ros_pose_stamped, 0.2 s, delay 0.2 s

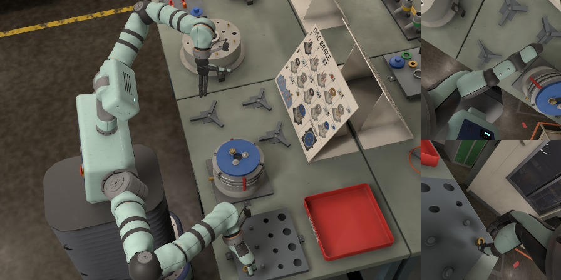R 403 -484 942, 0 0 -100, 27 -96 0, 28, tips 12 19 105, 17 59 105, 4 60 105. L 419 110 1112, -21 -89 -42, 9 -44 89, 71, tips 101 -4 42, 19 -89 104, 4 -85 108. Base. Camera 245 -1159 2545, 8 59 -80, 97 -23 -7
right_pose: {position: {x: 0.4025, y: -0.4841, z: 0.9420}, orientation: {x: -0.991, y: -0.137, z: 0.002, w: 0.001}}
right_gripper: {position: 0.0275}
right_thumb: {thumb_x: 0.0124, thumb_y: 0.0194, thumb_z: 0.1046}
right_index: {index_x: 0.0174, index_y: 0.0592, index_z: 0.1054}
right_middle: {middle_x: 0.0037, middle_y: 0.0598, middle_z: 0.1054}
left_pose: {position: {x: 0.4187, y: 0.1104, z: 1.1125}, orientation: {x: 0.841, y: -0.018, z: -0.112, w: 0.529}}
left_gripper: {position: 0.0712}
left_thumb: {thumb_x: 0.1008, thumb_y: -0.0036, thumb_z: 0.0423}
left_index: {index_x: 0.0192, index_y: -0.0894, index_z: 0.1040}
left_middle: {middle_x: 0.0039, middle_y: -0.0854, middle_z: 0.1078}
base: {forward: 0.0000, left: 0.0000, turn_left: 0.000}

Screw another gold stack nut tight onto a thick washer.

right_pose: {position: {x: 0.4027, y: -0.4850, z: 0.9406}, orientation: {x: -0.989, y: -0.145, z: -0.001, w: -0.002}}
right_gripper: {position: 0.0273}
right_thumb: {thumb_x: 0.0127, thumb_y: 0.0200, thumb_z: 0.1049}
left_pose: {position: {x: 0.4189, y: 0.1108, z: 1.1122}, orientation: {x: 0.841, y: -0.018, z: -0.112, w: 0.529}}
left_gripper: {position: 0.0715}
left_thumb: {thumb_x: 0.1010, thumb_y: -0.0037, thumb_z: 0.0421}
left_index: {index_x: 0.0191, index_y: -0.0899, index_z: 0.1040}
left_middle: {middle_x: 0.0038, middle_y: -0.0862, middle_z: 0.1071}
base: {forward: 0.0001, left: 0.0000, turn_left: 0.000}
